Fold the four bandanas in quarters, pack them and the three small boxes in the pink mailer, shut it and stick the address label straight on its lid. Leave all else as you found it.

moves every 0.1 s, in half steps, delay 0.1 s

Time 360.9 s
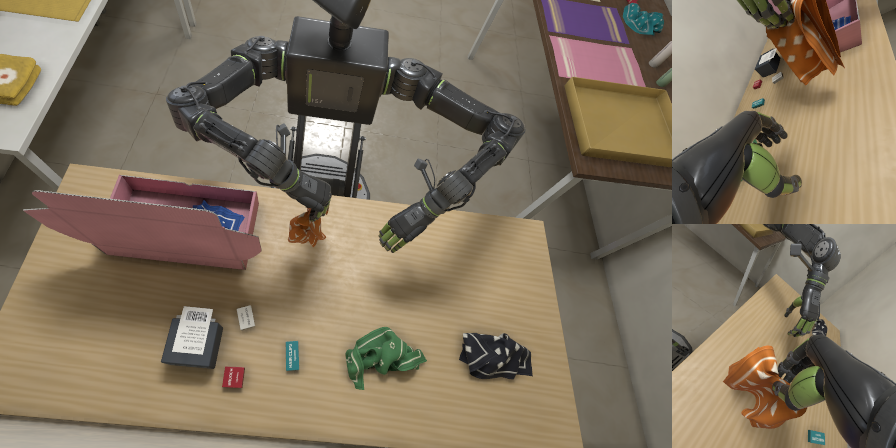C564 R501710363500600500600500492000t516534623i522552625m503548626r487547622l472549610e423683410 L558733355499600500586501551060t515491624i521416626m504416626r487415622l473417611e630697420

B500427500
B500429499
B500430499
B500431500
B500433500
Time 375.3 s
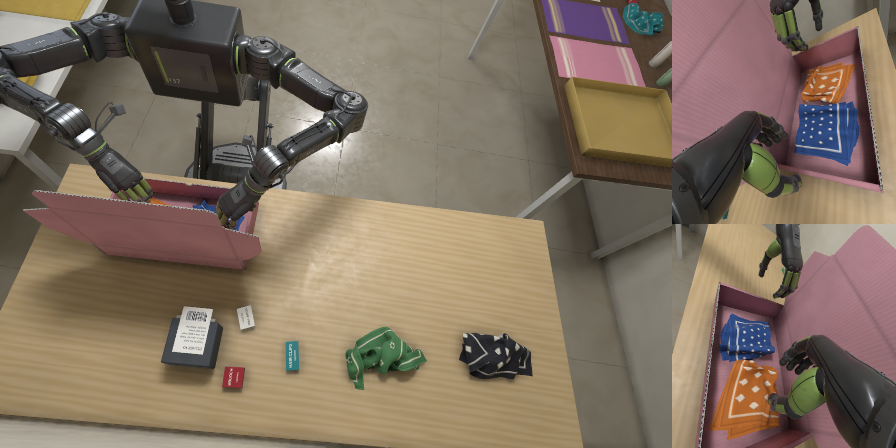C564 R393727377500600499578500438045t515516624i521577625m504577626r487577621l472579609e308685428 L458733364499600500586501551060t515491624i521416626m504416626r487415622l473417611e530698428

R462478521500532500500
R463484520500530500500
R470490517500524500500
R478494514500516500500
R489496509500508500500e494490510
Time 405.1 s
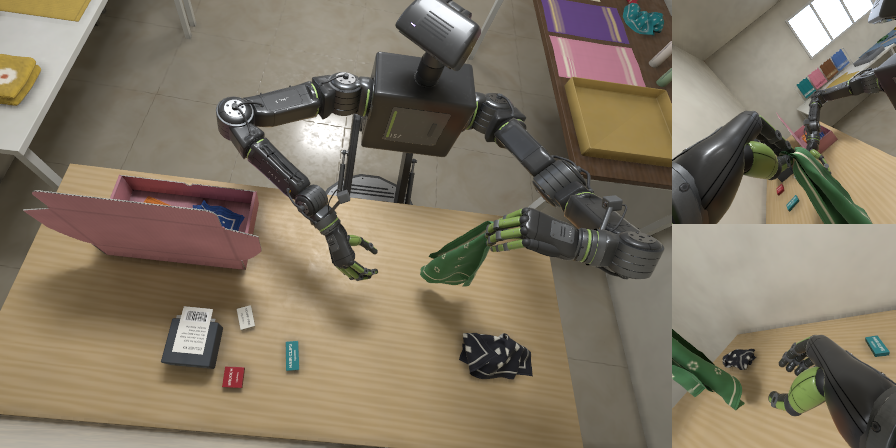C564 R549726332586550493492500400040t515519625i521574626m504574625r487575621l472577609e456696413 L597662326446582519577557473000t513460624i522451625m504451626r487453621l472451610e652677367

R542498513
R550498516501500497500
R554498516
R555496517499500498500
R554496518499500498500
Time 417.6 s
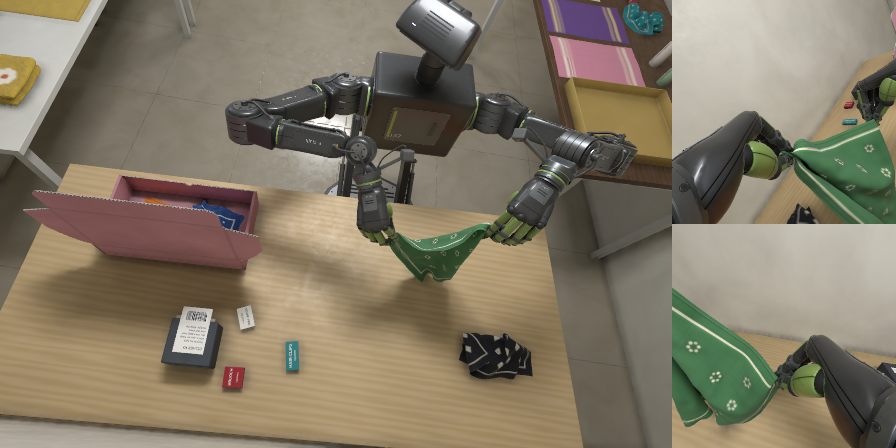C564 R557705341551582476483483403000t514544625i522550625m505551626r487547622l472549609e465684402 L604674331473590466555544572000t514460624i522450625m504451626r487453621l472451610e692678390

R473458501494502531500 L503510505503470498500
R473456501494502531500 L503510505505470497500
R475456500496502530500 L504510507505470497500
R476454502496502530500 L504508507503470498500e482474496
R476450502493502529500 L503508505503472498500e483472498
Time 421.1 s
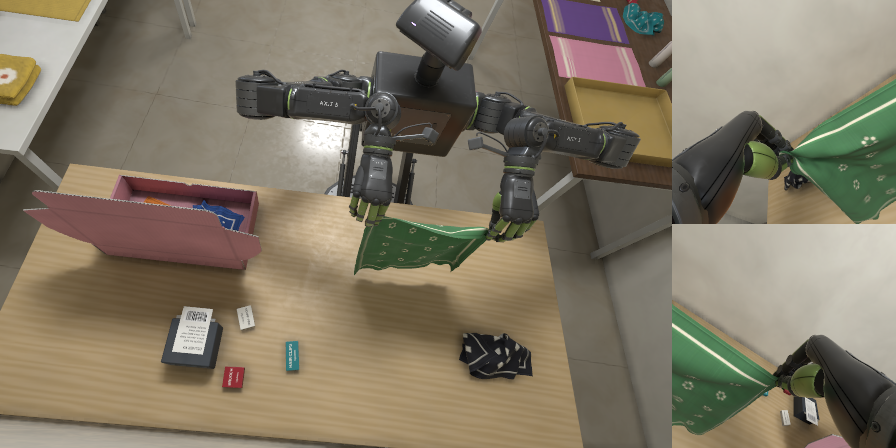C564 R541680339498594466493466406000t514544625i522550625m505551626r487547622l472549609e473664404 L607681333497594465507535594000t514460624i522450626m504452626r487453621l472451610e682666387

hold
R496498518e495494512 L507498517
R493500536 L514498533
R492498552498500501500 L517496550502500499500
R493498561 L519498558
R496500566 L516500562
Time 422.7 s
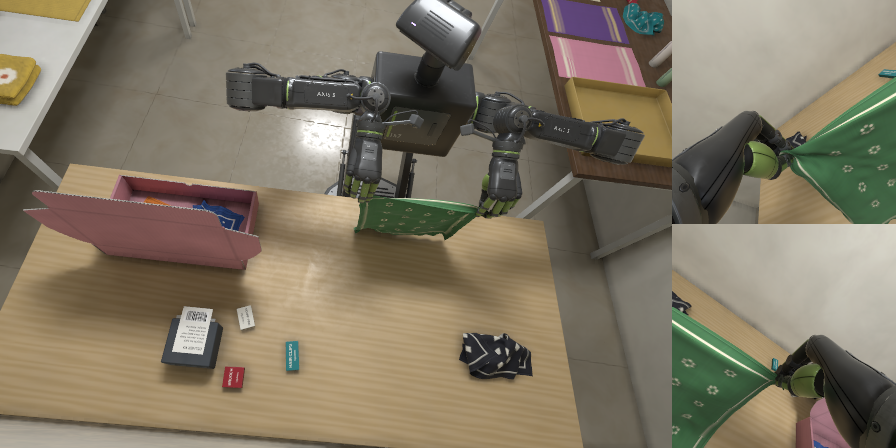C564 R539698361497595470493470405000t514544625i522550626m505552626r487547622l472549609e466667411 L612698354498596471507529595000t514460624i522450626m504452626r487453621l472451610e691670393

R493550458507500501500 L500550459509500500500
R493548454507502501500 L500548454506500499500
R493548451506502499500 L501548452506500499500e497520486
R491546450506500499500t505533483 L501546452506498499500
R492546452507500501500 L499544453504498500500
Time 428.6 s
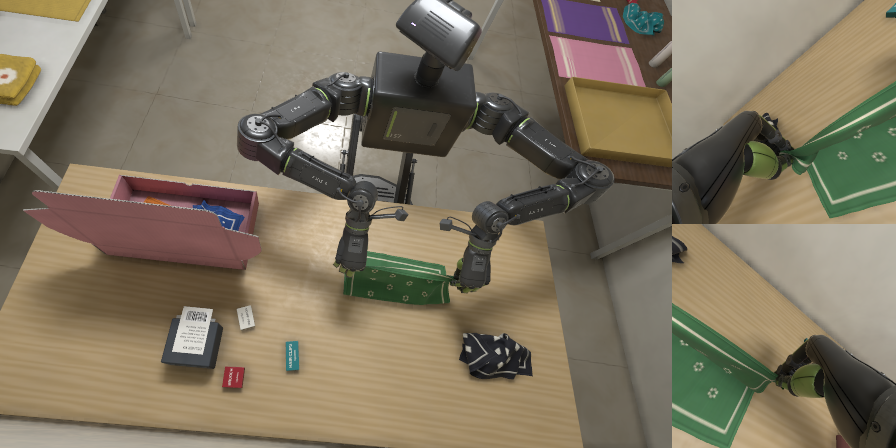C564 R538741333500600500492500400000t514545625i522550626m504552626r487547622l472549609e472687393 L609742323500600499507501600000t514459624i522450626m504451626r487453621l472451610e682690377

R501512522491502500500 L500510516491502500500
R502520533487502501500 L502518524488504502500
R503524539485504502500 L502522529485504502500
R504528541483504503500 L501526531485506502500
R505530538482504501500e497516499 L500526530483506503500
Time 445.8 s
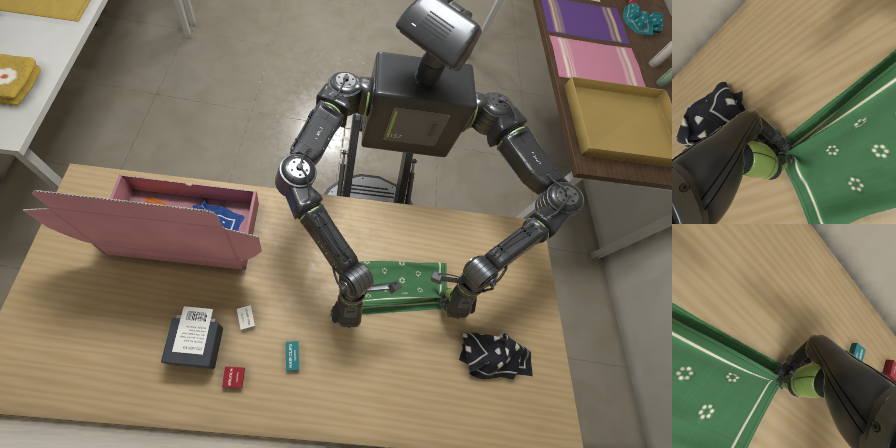C564 R539766311499591542503542409000t513546624i522550626m503553626r487547622l472549609e496699375 L609766317499591542497458591000t514459624i522449626m504451627r487453621l472451610e668701368

R498498492 L500498488
R499498489 L501498486
R499498489 L499498487
R499498494 L500498491
R499498498
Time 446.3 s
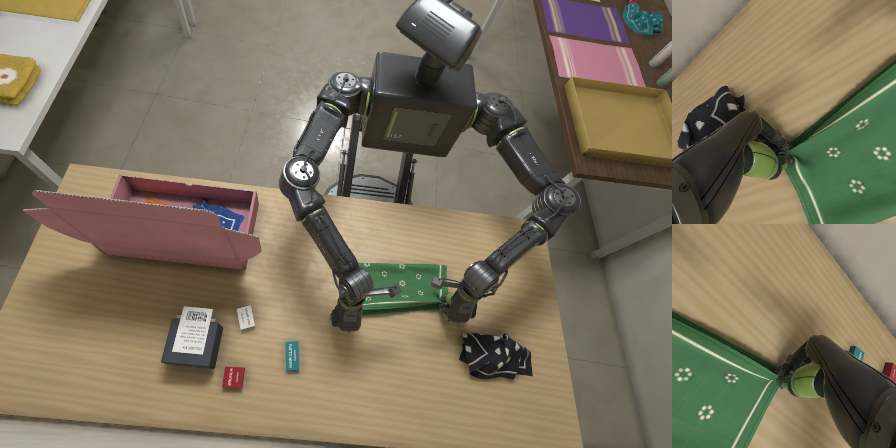C564 R539766308499591542503542409000t513546624i522550626m503553626r487547622l472549609e498700374 L609766314499591542497458590000t514459624i522449626m504451627r487453621l472451610e666701367

R500500504 L500502504
R500504509 L500506509
R499506510 L500506512
R500506509 L499502510
L499500507
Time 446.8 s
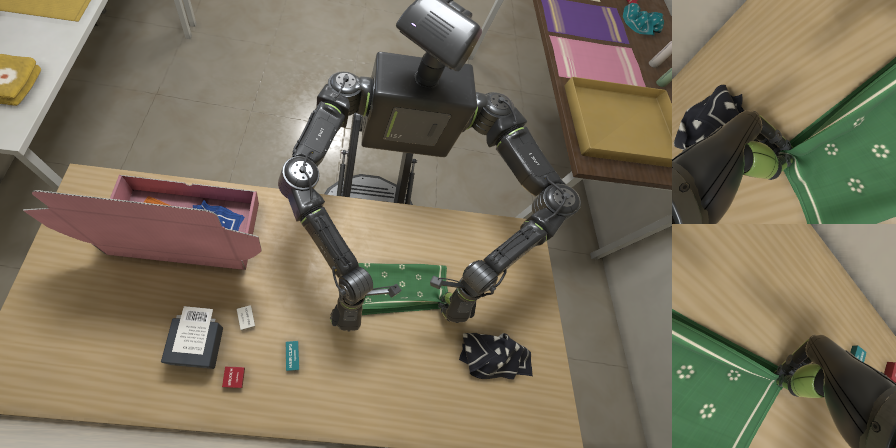C564 R539768309499591542503542409000t513546624i522550626m503553626r487547622l472549609e497701375 L609768315499591542497458591000t514459624i522449626m504451627r487453621l472451610e666702367

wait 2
L501498502
hold
R498496501t505527487i497485493m501492495r500503500l500502500 Lt504474488i497516493m500508495r500498501l500497500
R498494501t503506496i499499498m501504498r500511501l498510501 L500494500t502492496i499501498m500495498r499488502l498489501e496494497
R499492498t502482500i500519501m501513499r500519501l499521501 L499492498t501515500i499482501m500483499r499479501l499477501e495492498
R499492498t502478501i498522500m501517499r500521501l500520500 L498492497t500523501i498480500m501481499r500480500l500477500
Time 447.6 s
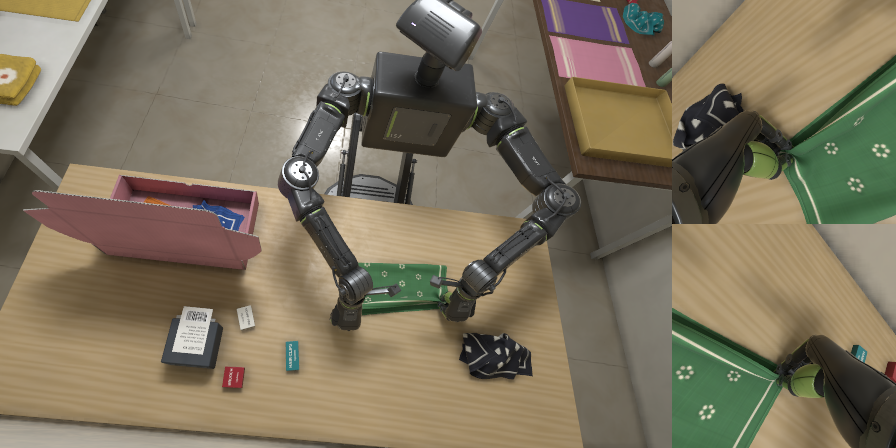C564 R539768309499591542503542409000t514546624i524551626m503554626r487550622l472552610e497700375 L609768315499591542497458591000t515458623i524449626m503449626r487449622l472448610e666702367

R501494497t502471500i498519499m500514499r501513499l501514499 L501494497t500525502i498482500r501488499
R501492497t500484500i498511499m500511500r500508499l501508499 L501490497t500513501i499489499m500489500r501491499l502493499
R502490499t500493500i499504500r500506499l501506499 L501490497t500504500i499495499l501497499
R502490499m500502500 L499492498
R500494500 L499492498t500499500
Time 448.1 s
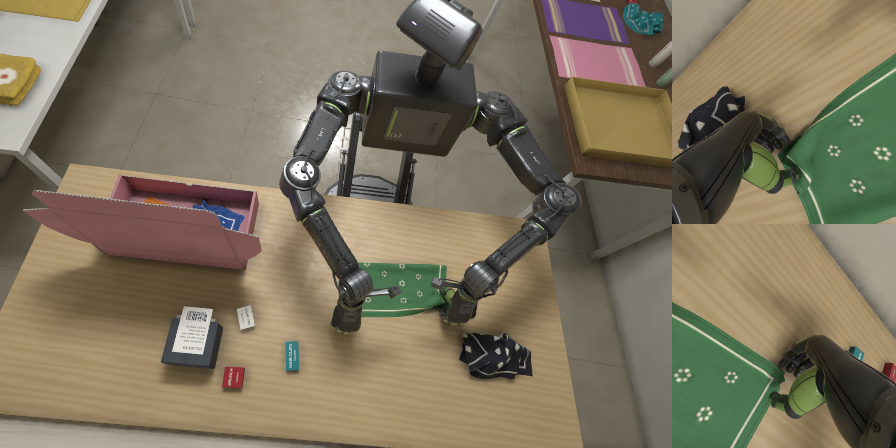C564 R539766308499591542503542409041t515519624i521575625m504575625r487573622l472576609e499700374 L609766314499591542497458591041t515482624i521426625m504426625r487426622l472424609e665700367

R500496500 Ll500499500
hold
Rm500500501 L499498503
hold
hold
R499482498 L501484497
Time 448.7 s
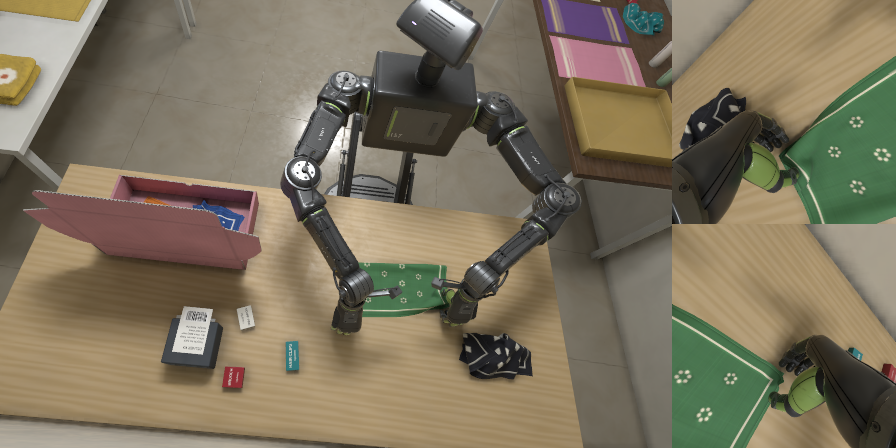C564 R539766307499591542503542409040t515519624i521574626m504574626r487575622l472577609e499700374 L609765314499591542497458591040t515481624i521426625m504425625r487425622l472423609e665700366

R497466495 L501468493
R500456496496498497500 L501456493496502500500
R500454500492494498500 L503454498491504500500
R498454505485488497500 L506456503485510502500
R501460513480484497500e459478521 L508462510480514502500
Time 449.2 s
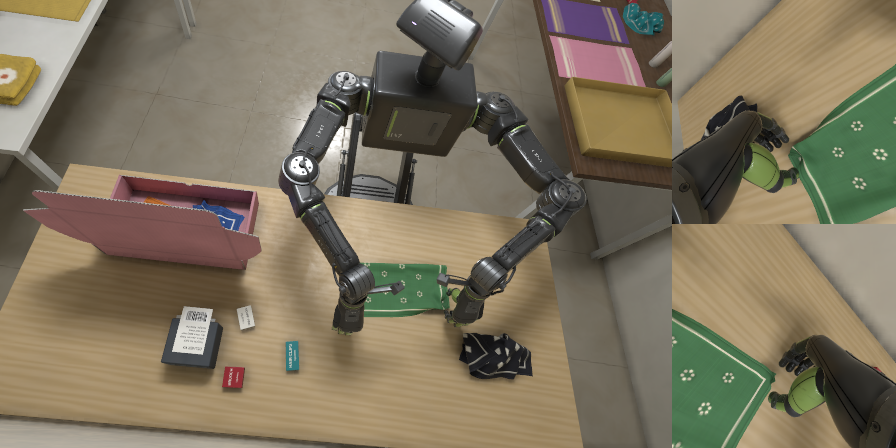C564 R539755306498593536508536407040t515519624i521574626m504574626r487575622l472577609e496695376 L610755312500593536501464593040t515481624i521426625m504425625r487425622l472423609e668696368

R503464521477484497500e453476526 L510464513477514504500e539482522
R504466528476482495500 L511466517477514504500
R505470534476482495500 L514470522477516504500
R506476540476482495500 L516474525477516504500
R506480547476482495500 L519480530477514504500
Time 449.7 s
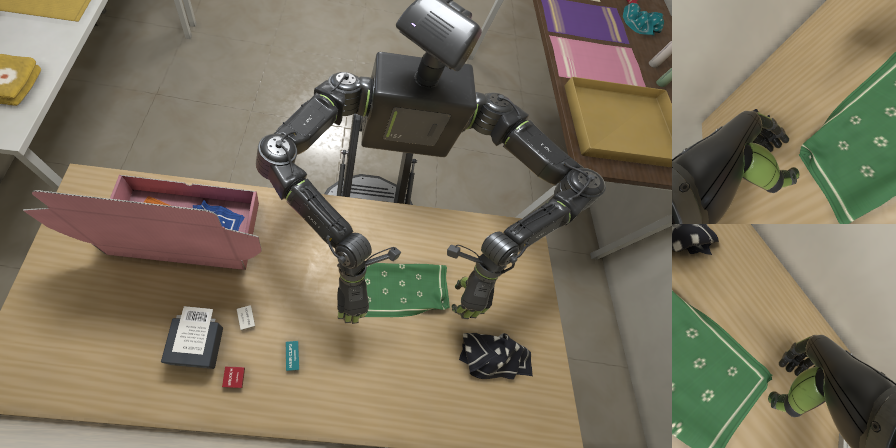C564 R540747313498599514525514404040t515519624i521574626m504574626r487575622l472577609e481690385 L613747316501599514516486598040t515481624i521426625m504425625r487425622l472423609e681693375

R506484552479484496500 L519486535479514503500
R507492546484486495500 L516492532483512503500
R506496536489490497500 L512496525488508502500
R502498520 L505498513
hold
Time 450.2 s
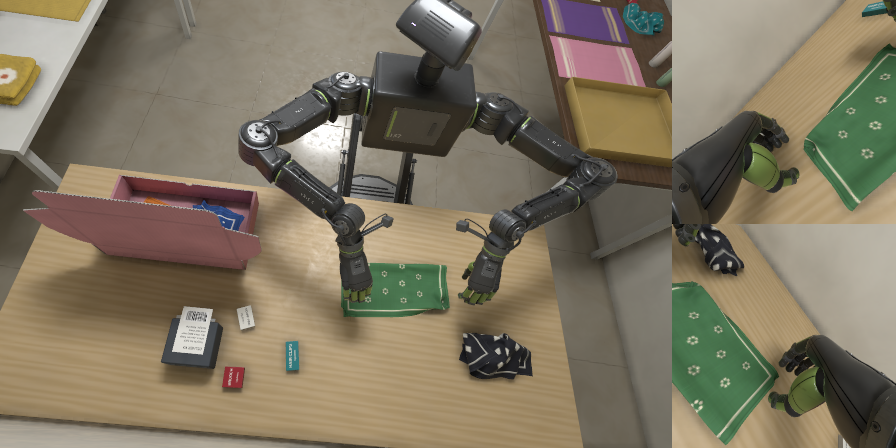C564 R541745323500600500535500406040t515519624i521574626m504574626r487575622l472577609e471691392 L617745322500600499524501597040t515481624i521426625m504425625r487425622l472423609e690694383

R500500500500500500500
hold
hold
hold
hold
R502498512500492500500t500489500i500511500m500512500r500512500l500511500 L495500496499508498500t500512500i500488500m500488500r500488500l500489500
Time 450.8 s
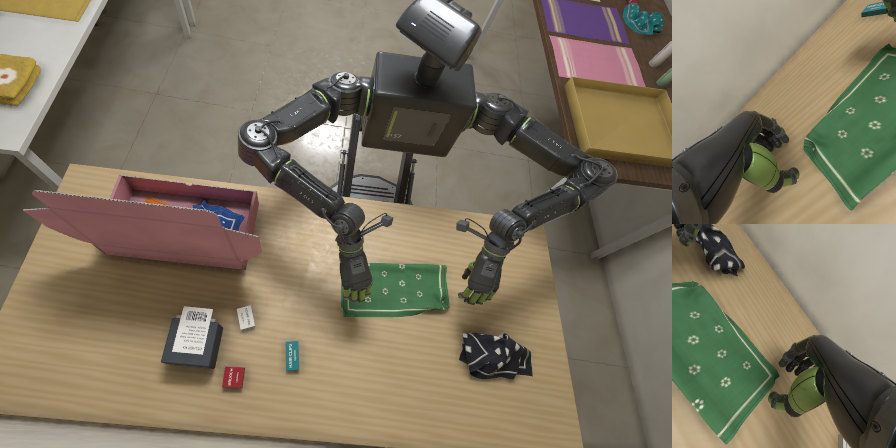C564 R541745323500600500535500406040t515519624i521574626m504574626r487575622l472577609e471691392 L617745322500600500524500597040t515481624i521426625m504425625r487425622l472423609e690694383

R505498522500484500500i500512500l501510501e491494509 L489500488499516498500
R509500529500476500500t500490500 L481498483500524500500
R512500534500472500500l500502500 L478498480500528500500i500497500
R513502536500470500500 L477500479500530500500l500499500
R514502533500468500500 L475500480500532500500
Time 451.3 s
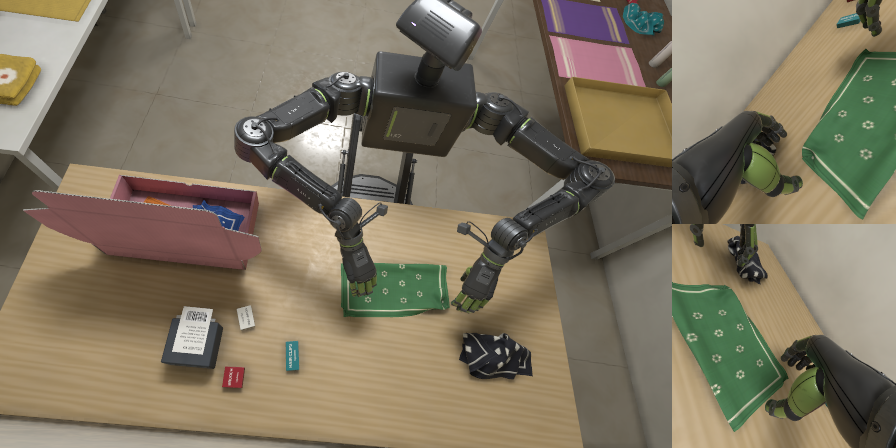C564 R544746330500600500555500417064t515507625i521586626m504586626r487586622l473588609e468691395 L612746317500600500545500589064t515493624i521414625m504414625r487413622l472412609e687695380

R515504531500468500500l500501500 L474500482500532500500e479502482
R516504528502470499500 L475500484498530501500e480498484
R516504525502470499500 L477500488498530501500
R517504523500470500500 L476500490500532500500
R519504517500470500500 L476502495500532500500
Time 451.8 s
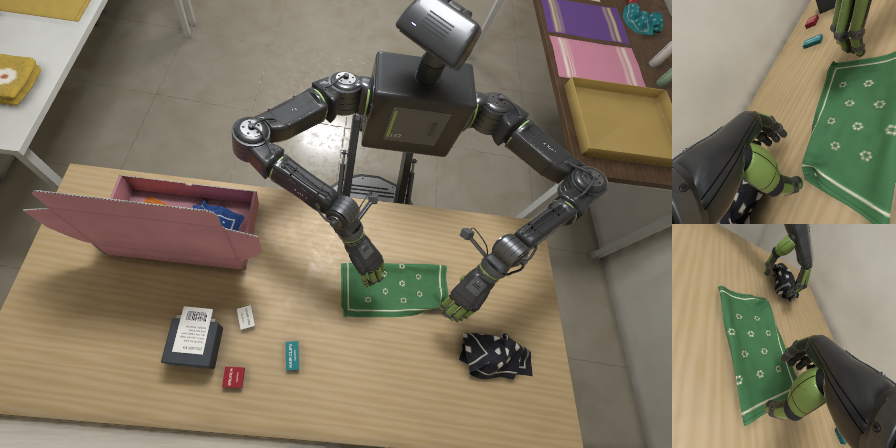C564 R548747337500600500577500436064t515507624i521586626m504586626r487586622l473589609e467694396 L605746312501600500570500571064t515493624i521414625m504414625r487413622l472411609e682696376

R518504513500470500500 L476502497500530500500
R517506509500472500500 L477504499500530500500
R517506509501472502500 L478504501500532500500
R518506508501474502500 L480506502500532500500
R520506507500474500500 L478504501500530500500
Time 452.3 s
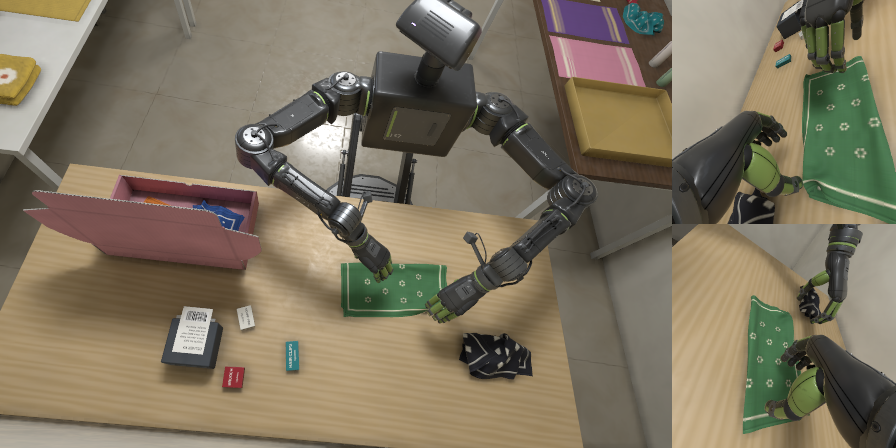C564 R553749339500600500591500459064t515507624i521586626m504586626r487586622l473589609e470697393 L599748311501600500588499548064t515493624i521414625m504414625r487413622l472411609e676700372

R520510507502474499500 L478508501500530500500
R521510504502474499500 L476510502500532500500
R524510505500474500500e524510477 L472512504501532502500
R527512503500474500500e526508476 L470512503501530502500
R532514500500476500500 L465514503498528501500
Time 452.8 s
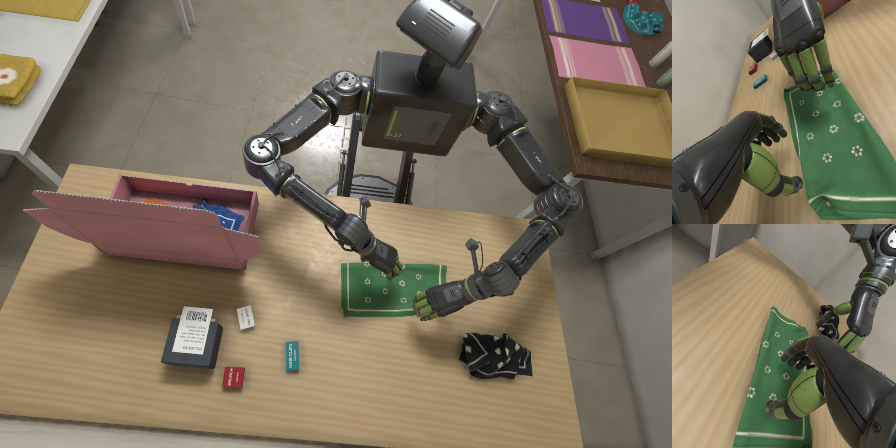C564 R559752340500600500598500481064t515507624i521586626m504586626r487586622l473589609e474700389 L592751311500600500597500522064t515493624i521414625m504414625r487413622l472411609e669703368

R539520501500478500500 L458522507499526498500
R556526498499482498500 L442528507500522500500
R566532495498488497500 L431536508500516500500
R560530497499492498500 L440536508500512500500
R543520499499496498500 L458524507498508501500
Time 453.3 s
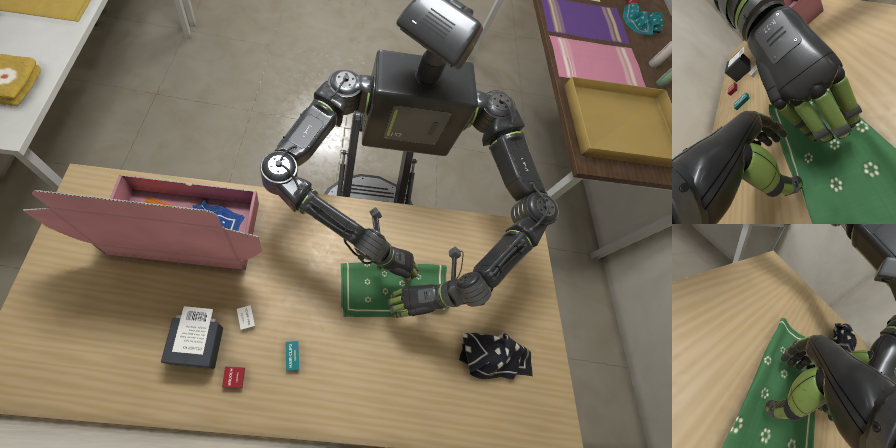C564 R574760339502600500600498498064t515507624i521586626m504586626r487587622l473589609e488706379 L576760313500600501600500501064t515493624i521414625m504413625r487413622l472411609e652710363

R523510501499498498500e517506490 L478512505
Re507496496 Le493496495
hold
R501496502
hold
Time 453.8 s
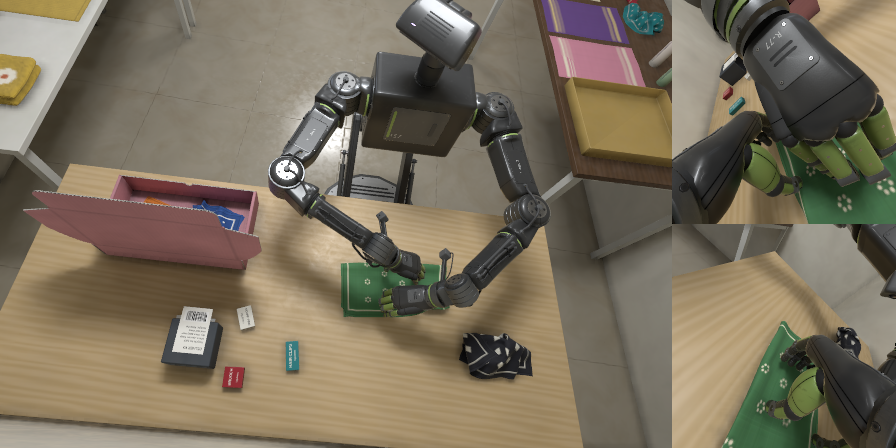C564 R577761339502600500600498499064t515507624i521586626m504586626r487587622l473589609e490706378 L573762313500600500600500499064t515493624i521414625m504414625r487413622l472411609e650710362

R501506502 L499506503
R500514504 L500514504
R500524504 L501522506
R500528504 L502524508
R502522503 L501520506
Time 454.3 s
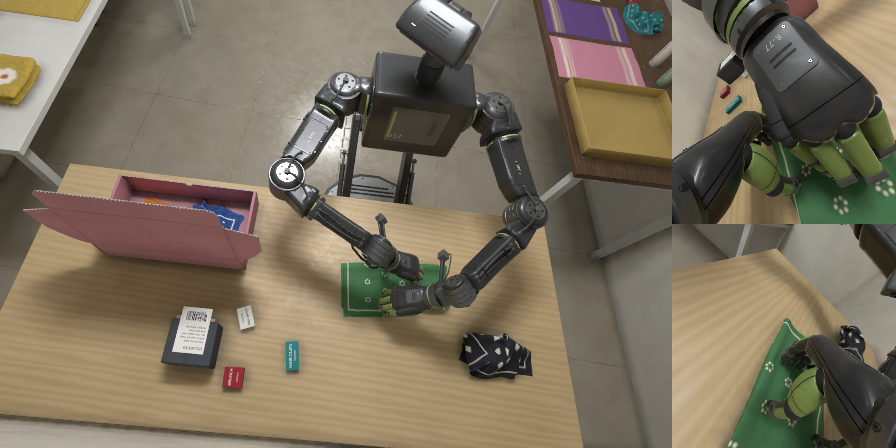C564 R577767339502600500600498499064t515507624i521586626m504586626r487587622l473589609e490709378 L573767314500600500600500499064t515493624i521414625m504414625r487413622l472411609e650713363

R502514503 L500514504
R499506503 L500506504
R499500503
L501498502
hold
hold
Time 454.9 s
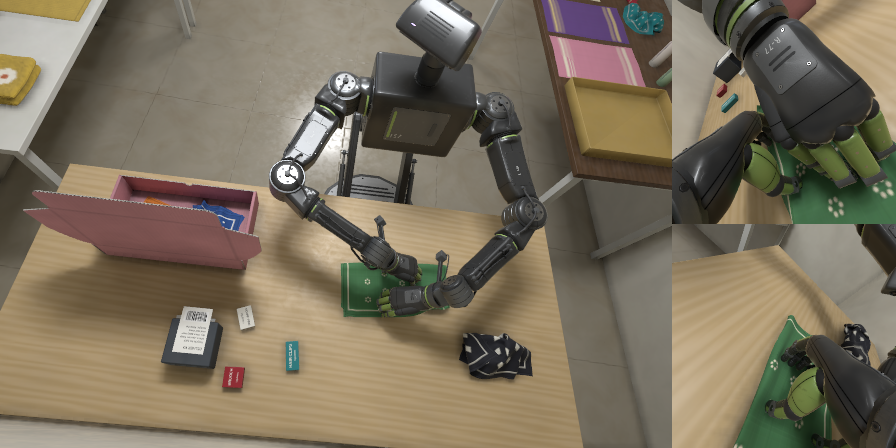C564 R577769340502600500600498499064t515507624i521586626m504586626r487587622l473589609e490710378 L574769314500600500600500499064t515493624i521414625m504414625r487413622l472411609e650714363

R501500502 L501500502
R501504502 L501504502
R501508502 L499506503
R501510502 L499508503
L501510502
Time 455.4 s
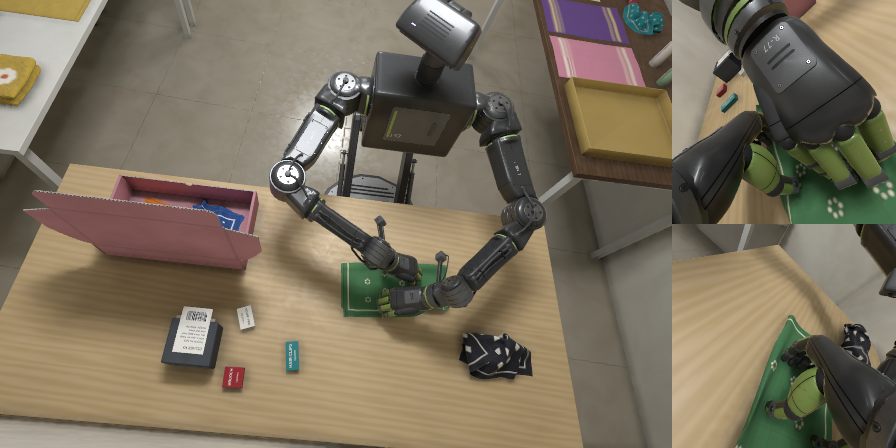C564 R578769340502600500600498499065t515506624i521586626m504585625r487587622l473589609e491711378 L573770314499600499600501500064t515493624i521414625m504414625r487413622l472411609e650715363

Rt499502500m500501500
hold
Rt499503500m500502500 Lt500499500m501499501
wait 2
R498508501t500506500i500496500m500495500r500495500l500497500 Lt500495500i500505500m500505500r500505500l500505500
hold
R498508501500500500500i500496500r500495500l500497500 Li500505500r500505500l500504500
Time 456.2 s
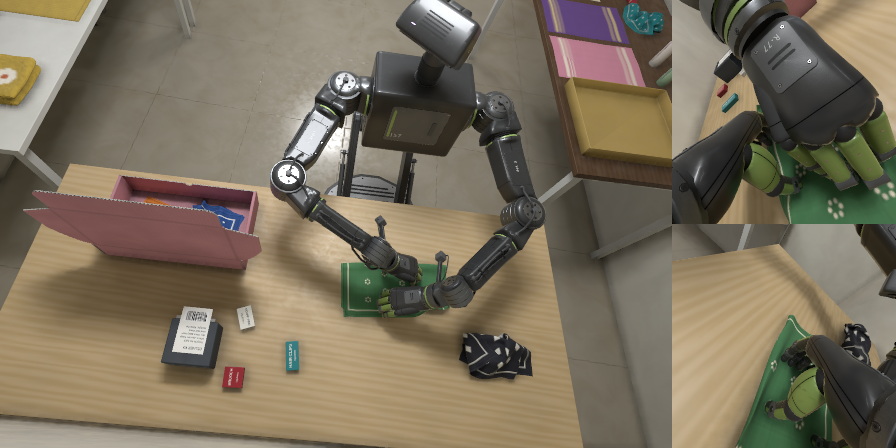C564 R578769340502600500600498499061t515507624i521584626m504583625r487583622l473586610e491711378 L573770314499600499600501500060t515492624i521417625m504417625r487417622l472416609e650715363

Rt500506500i500496500m500495500r500495500l500497500 Lt500495500i500505500m500505500r500505500l500504500
R499508503501500502500t500506500i500495500m500495500r500495500l500496500 L504510503t500495500i500505500r500505500l500505500
Rt500506500m500495500r500495500 Lt500495500i500505500m500504500r500505500
Rt500506500i500495500m500495500r500495500l500497500 Lt500495500i500505500m500504500r500505500l500504500
Rt500505500i500495500m500495500r500495500l500497500 Lt500495500i500505500m500504500r500505500l500504500
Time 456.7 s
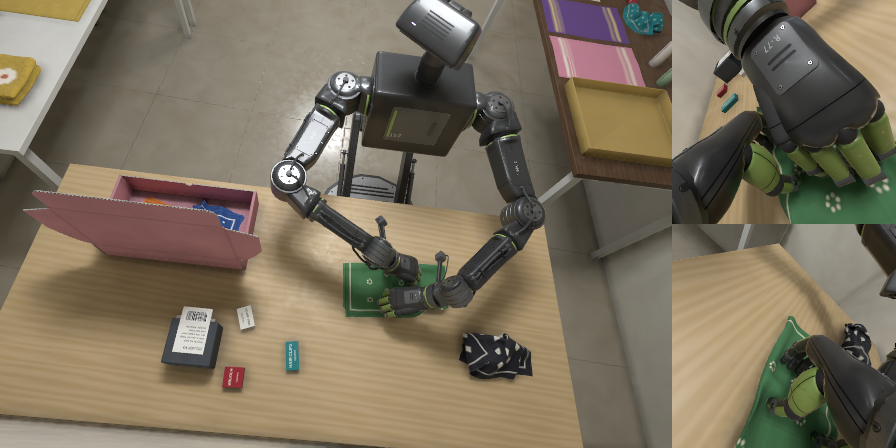C564 R578769340502600500600498499051t515512624i521580626m504577625r487576622l473581610e491711378 L573770314499600499600501500052t515489624i521421625m504422625r487424622l472422609e650715363

Rt500505500i500495500m500495500r500495500l500497500 Lt500499500i500505500m500504500r500505500l500504500
Rt500505500i500495500m500495500r500495500l500497500 Li500505500m500504500r500505500l500504500
Rt500505500i500495500m500495500r500495500l500497500 Lm500504500r500505500l500505500
Rt500505500i500495500m500495500r500495500l500497500 L504508503i500505500m500504500r500505500l500505500
Rt500505500i500494500m500495500r500495500l500497500 Lt501500500i500499500m500504500r500505500l500505500
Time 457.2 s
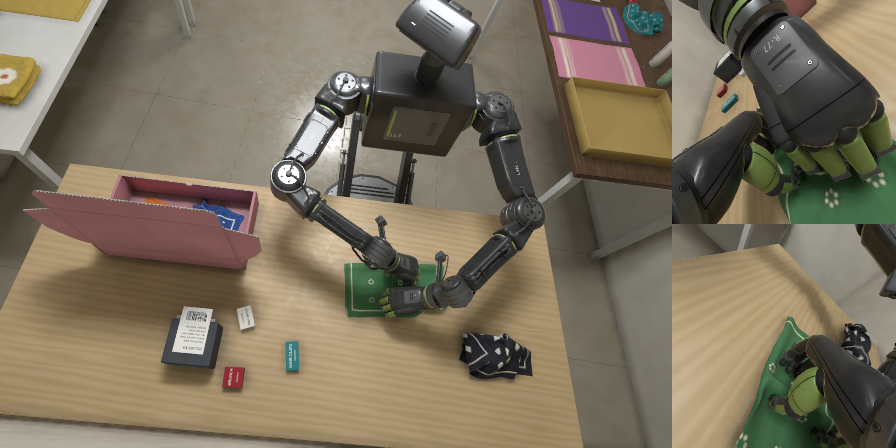C564 R578769340502600500600498499041t515516624i521575626m504569625r487568622l473576610e491711378 L573770314499600500600501499047t514489624i521425625m504428625r487432622l472429609e650715363

Rt500499500m500495500r500495500l500497500 L504510503m500504500r500505500l501505500
Rt500499500i500494500m500495500r500495500l500496500 Lm500504500r500505500l501505500
Ri501494500m500495500r500495500l500496500 Lm500504500r500505500l500506500
R497510502i501494500m500495500r500495500l500496500 Lm500504500r500505500l500505500
Ri500494500m500495500r500495500l500495500 Lm500504500r500505500l500505500
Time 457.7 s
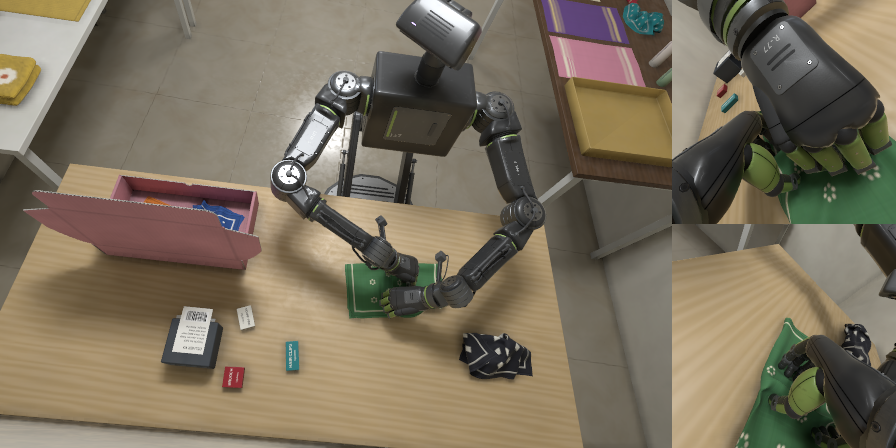C564 R578769340502600500600498499034t515516624i521569626m504562625r487560622l473570610e491711378 L573770314499600499600501499044t514488624i521425625m504433625r487440622l472437609e650715363

Ri500494500m500495500r500495500l500495500 Lm500504500r500506500l500506500
Ri500494500m500495500r500495500l500494500 Lm500504500r500506500l500506500
Ri500493500m500495500r500495500l500494500 Lt501495500i500499500m500499500r500498500l500499500
Ri500493500m500495500r500495500l500494500 Lt501490500i500502500m500501500r500489500l500490500
Ri500493499m500494499r500494500l500494500 Lt501486499i500504500m500502500
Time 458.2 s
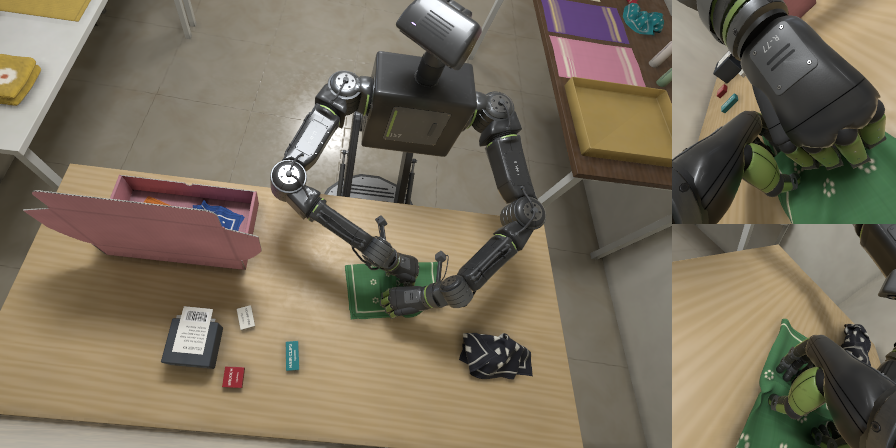C564 R578769340502600500600498499028t515516624i521562626m504555626r487553622l472562610e491711378 L573770314499600499600501499042t514487624i520426625m504434625r487444622l472442609e650715363

Ri500496499m500494499r500495500l500494500 Lt501487499i500505500r500494500l500494500
Ri500499499m500495500l500494500 Lt501489499i500505500m500504500r500501500l500500499
R497508502i500501500m500496500l500494500 Lt501492499i500505500m500504500r500503500l500503500
R497508502t501508500i500498500m500501500r500501500l500495499 Lt500494499i500505499m500505499r500504500l500504500
Rt501513499i500496499m500500499r500501500l500496499 Lt500495499i500505499r500504500l500504500
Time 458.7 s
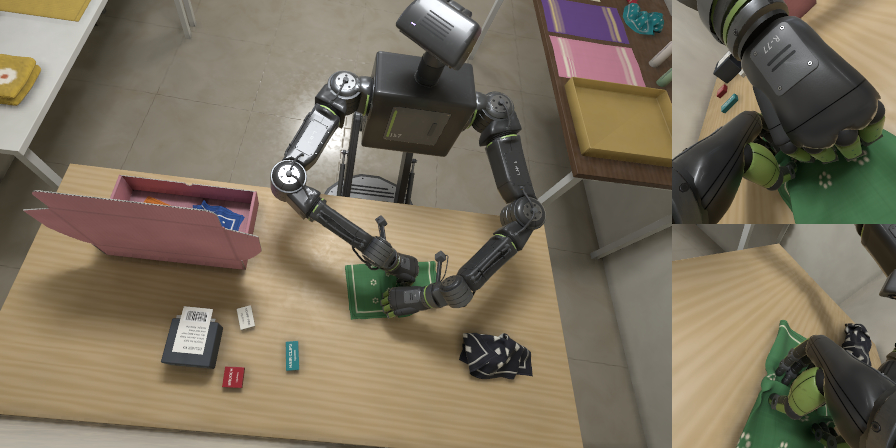C564 R578769340502600500600498499020t515517624i521557625m504548625r487547622l472553610e491711378 L573770314499600499600501499021t516471623i520431625m504439625r487437622l472435609e650715363

Rt501516498i500494499m500499499r500499500l500497500 Li500504500m500504500
Rt501514498i500494499m500496499 Lt500497500l500502500
Li500503500r500502500
Rt501507499i500496499m500496499 L505510502t500497500i500503500m500503500r500503500l501503500
R499508503t501506499i500496499 Lt500496500i500503500m500503500
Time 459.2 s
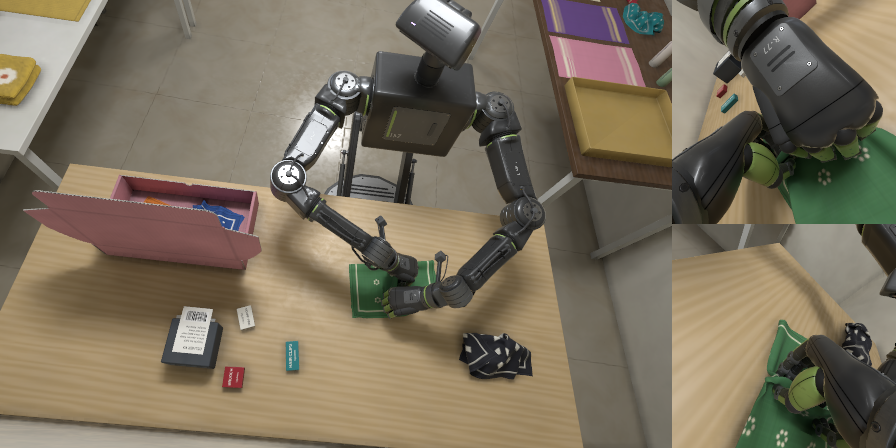C564 R577769339501600500600499499002t515531623i521550624m504546624r487547622l472549610e491711378 L573770314499600500600501499013t516468623i520436624m504443624r487441622l472439609e650715363

Lt500496499i500503500m500503500r500503500l500503500
Rt501507499m500498500 Lt500496499i500504500m500503500l500503500
Ri499496500 Lt500495499m500504500r500502500
Lr500502500l500502500
Rt501508498i499495499 Li500502500r500502500l500502500
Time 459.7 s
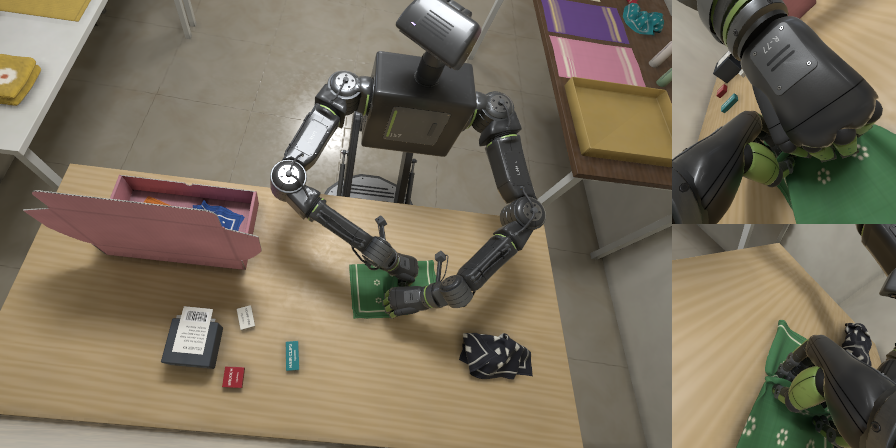C564 R577769340501600500600499499001t515531624i521548625m504546625r487547622l472549610e491711378 L573770314499600499600501499006t515465622i520440624m504447625r487445622l473444609e650715363

Rt501509498 Lt501496499i500503499m500503499r500502500l500502500
Rt501512497i500494497m501497498 Lt501493498i500504499m500504499r500502500l500502500
R499508503t502520493i499489495m501495497 L504508500t502484495i500509498m500506498
R499506503t503527490i499486493m501493496 L503506501t502479491i500511496m500507497
R499504503 Lt502479491i500510496m500508497r500502500l500501500
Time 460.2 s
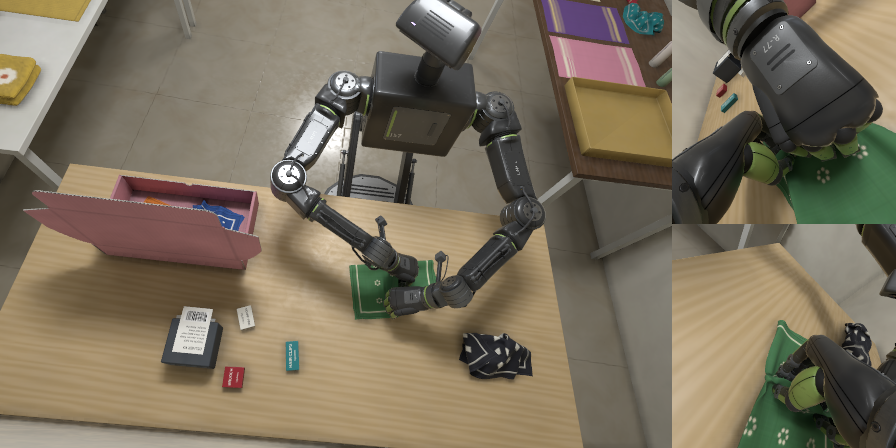C564 R577769339501600500600499499000t515532623i519548625m504546625r487547622l472549610e491711378 L573770314500600500600500499000t516461622i521444624m504448624r487448622l472446609e650715363

Li500511496m501509497l500502500
Rt503526490i500484493 L504504503
Lt502479491r500502499l500502500
Lt502478491i499512495m500509496
Rt503527489 Ll500501500
Lm500510496r500501500l500501500
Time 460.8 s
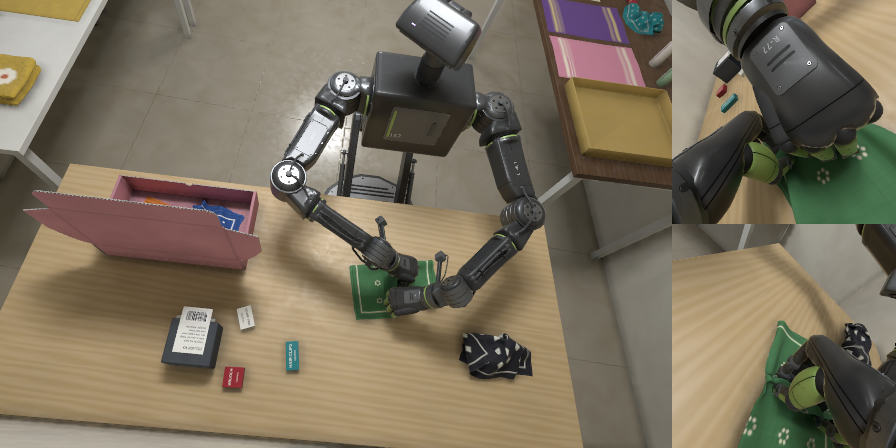C564 R578769339501600500600499499000t515532624i521548625m504546625r487547622l472549610e491711378 L573770314499600499600501499000t516461622i522445624m504449625r487451621l472449609e650715363

Lt502477490r500501500
Ll501501500
Li498513495r500501500
Lm502510496
R499500503 L503500501l500501500
R497490504 L503490501502502499500t502476490
R497476504501502502500 L504476503i500514495
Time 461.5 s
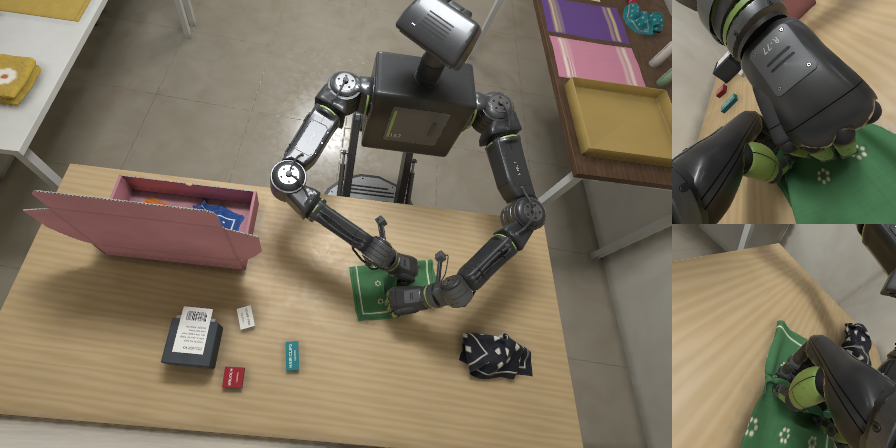C564 R577769340501600500600499499000t515532624i521548625m504546625r487547622l472549610e491710378 L573769314500600500600500499000t516461623i520445624m502451626r487453621l473451609e650714363

R500460504 L502460503500502500500t503475489m502510495
R501452506500502500500 L501452506499504498500
R499452507500504500500 L500450509t502474489i498514494m503511495
R499452507498504501500 L499450507500502500500
R501452506497502502500e496468500 L501454506498502501500
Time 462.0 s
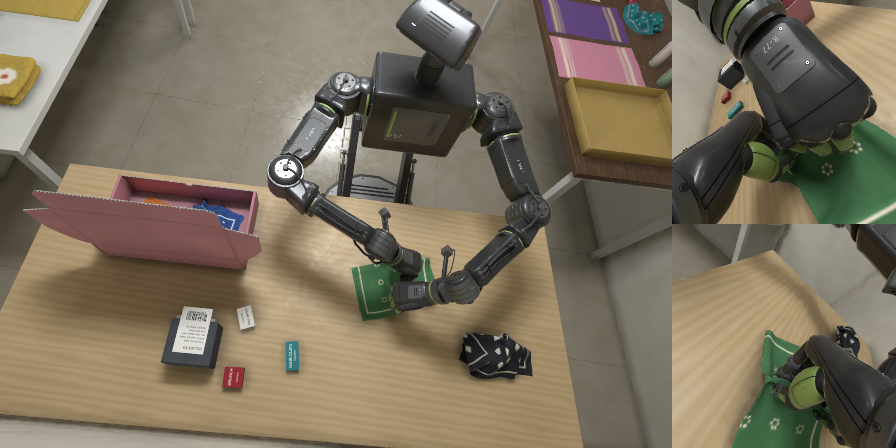C564 R577758341500600500600500497000t515532624i521548625m504547625r487547622l472549610e489706378 L574758315501600500600499496000t517461624i522446625m504451626r487453621l472451609e651710363

R502452508497502502500e498468501 L502454508496502500500i498515494
R501452511496502500500e497472502 L501452511495502498500t501474488
R501454511494502501500e494474506 L501452511494502501500
R501452511494502501500e494472506 L501452511494502501500e510476501
R501454513496502500500e494476506 L503456514496502500500
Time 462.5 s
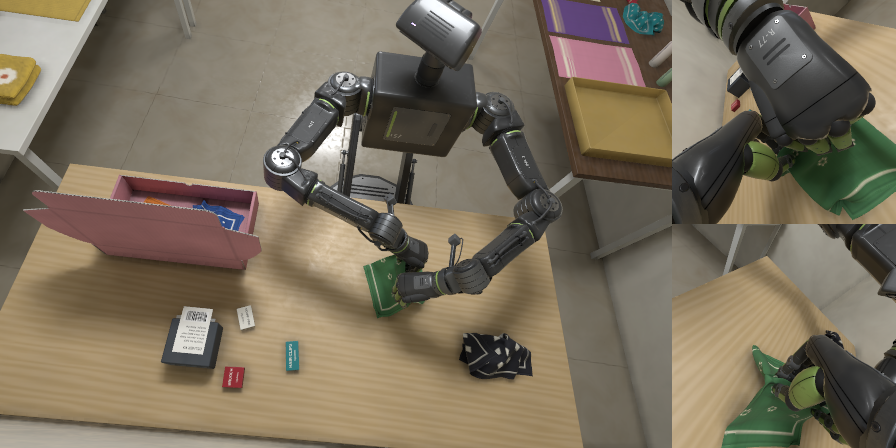C564 R577745343499600495600501494000t515532624i521548625m504547626r487547622l472549610e487696380 L574745317500600495600500494000t517461624i521446625m505450627r487453621l472451609e654702363

R502448512493502499500 L501448513494502501500
R502456515494502501500 L503458514495502498500
R502452512493502499500 L502454512493502499500
R502456512 L502458512494502501500
R501468513496500500500 L501466511
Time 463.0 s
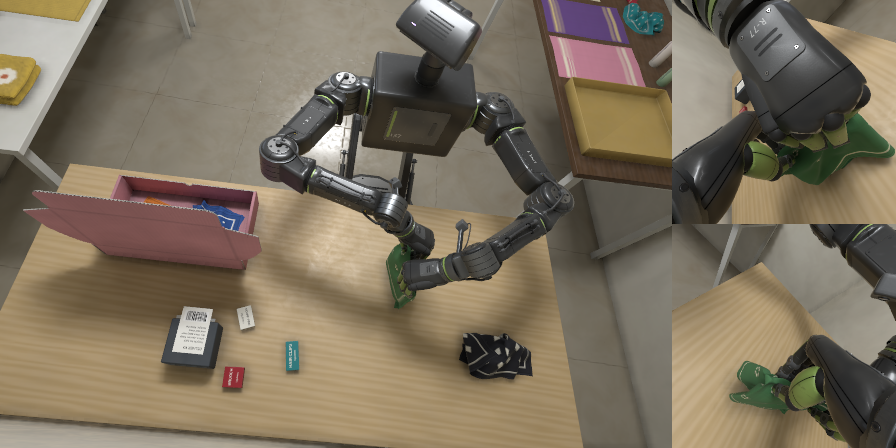C564 R577733345499599489600500493000t515532624i521548625m504547626r487547622l472549610e486690381 L574734320500599489600499493000t517461624i521446625m505450627r487453621l472451609e657697364

R500480509 L500480509
R500490504 L500490504498500501500
R501496502
hold
hold
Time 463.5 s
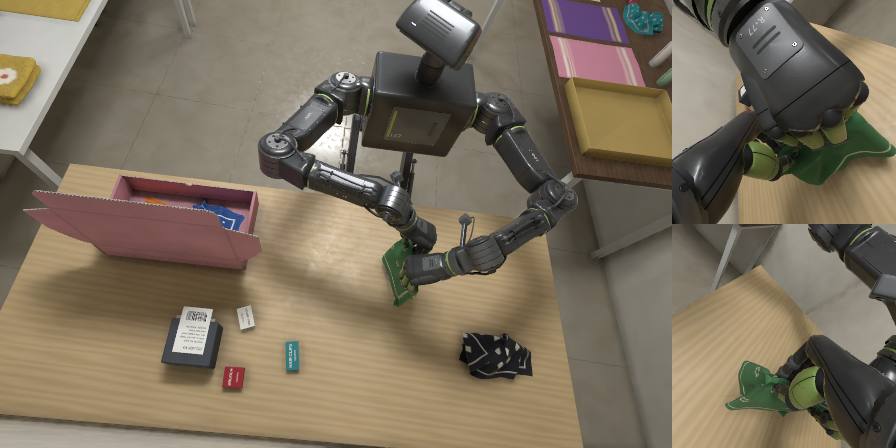C564 R577730346499599488600500493000t515532624i521548625m504547626r487547622l472549610e485688382 L574730321499599488600500492000t517461624i521446625m505450627r487453621l472451609e658695364

hold
hold
hold
hold
hold
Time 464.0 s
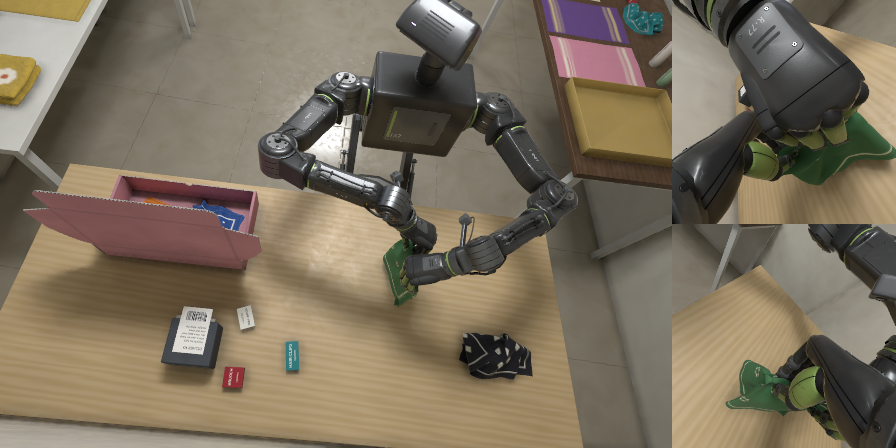C564 R577730346499599488600500493000t515532624i521548625m504547626r487547622l472549610e485688382 L574730321499599488600500492000t517461624i521446625m505450627r487453621l472451609e658695364

hold
hold
hold
hold
hold
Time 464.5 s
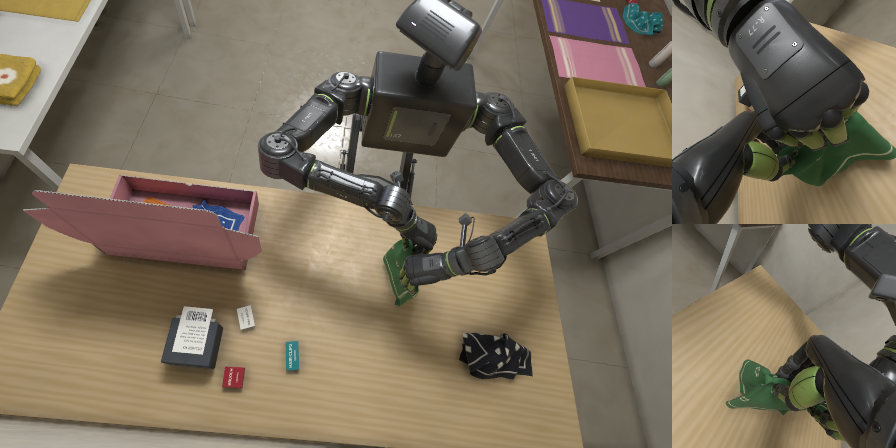C564 R577730346499599488600500493000t515532624i521548625m504547626r487547622l472549610e485688382 L574730321499599488600500492000t517461624i521446625m505450627r487453621l472451609e658695364

hold
hold
hold
hold
hold
